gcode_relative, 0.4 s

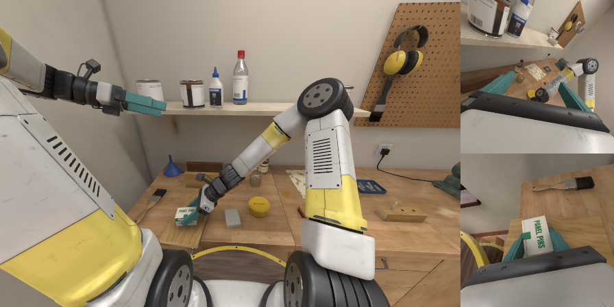R 389 206 50, -9 70 -71, 99 12 0, 54. L 441 257 464, 45 -83 -34, -77 -55 33, 110. Camera -45 6 562, 89 5 -45, 5 -100 0

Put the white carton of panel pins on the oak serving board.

T1 G91 G1 X0.4 Y-1.3 Z-2.7 A0.0 B0.0 C0.0 S51.0
